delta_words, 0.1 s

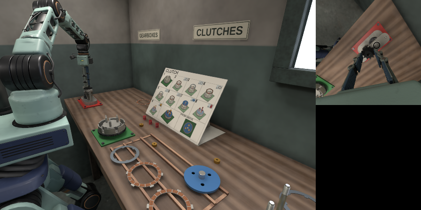R -483 266 1140, -3 100 0, -12 0 99, 44. Base. Camera 417, 0 35 94, 100 0 0

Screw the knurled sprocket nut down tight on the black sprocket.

R near 1 tipright 1 B500500500
